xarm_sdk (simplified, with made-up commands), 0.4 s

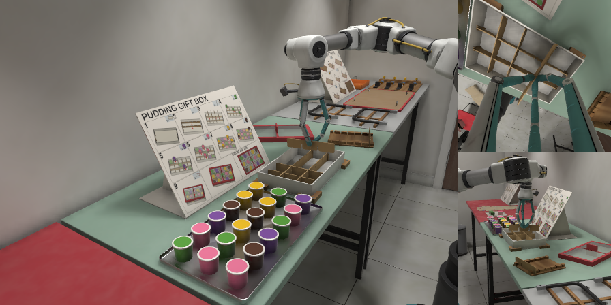R 489 -129 98, -5 2 -100, -11 -99 -2, 0, tips 0 -6 199, 3 4 199, -5 4 197. Base. Camera 157 882 482, 50 -78 -37, -85 -52 -4
arm.set_servo_cartesian([488.8, -129.3, 98.0, -179.1, 3.0, -6.1])
arm.set_gripper_position(0)
arm.move_thumb(0.0, -6.5, 198.6)
arm.move_index(3.0, 3.8, 198.8)
arm.move_middle(-5.5, 4.0, 197.5)
base.move(0.0, 0.0, 0.0)

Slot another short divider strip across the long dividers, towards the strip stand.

arm.set_servo_cartesian([491.2, -116.5, 86.9, -178.7, 2.9, -3.6])
arm.set_gripper_position(32)
arm.move_thumb(0.0, 7.3, 193.3)
arm.move_index(-12.6, -7.5, 190.9)
arm.move_middle(7.2, -3.9, 191.7)
